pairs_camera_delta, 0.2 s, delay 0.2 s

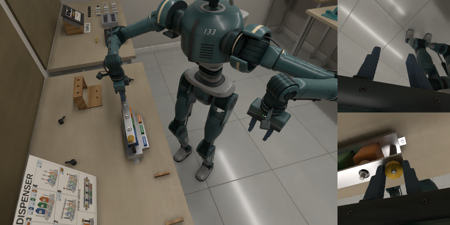R -233 -83 1031, 4 66 75, -21 -73 65, 29. L 314 69 704, 2 66 75, -71 -52 48, 46. Base. Camera 1687, -2 -67 -74

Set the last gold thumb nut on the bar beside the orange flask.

R: position x=+0 y=+2 z=+1 rotation rx=+0.8 ry=+34.6 rz=+39.2 grip=-4 | L: position x=-1 y=+0 z=+0 | base forward=+0 left=+0 turn_left=+0.0
